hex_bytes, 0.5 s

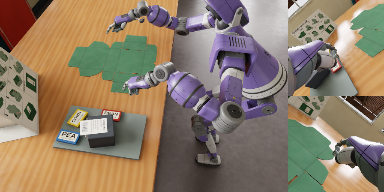R -150 913 1384, -32 95 -3, -94 -32 -10, 0, tips 33 78 95, 29 110 121, 5 40 64, -10 38 59. L -20 851 803, -9 100 3, 96 9 -27, 0, tips 33 -78 95, 29 -109 121, 5 -40 64, -10 -38 59. Base. Camera 1737, 1 73 68, 100 -2 0

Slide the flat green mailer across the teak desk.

8037D088B800800800FFF800800800800800800800800800800800800A5C4C28FB8BD8288F3FFF800800800800800800800800800800800800800800800
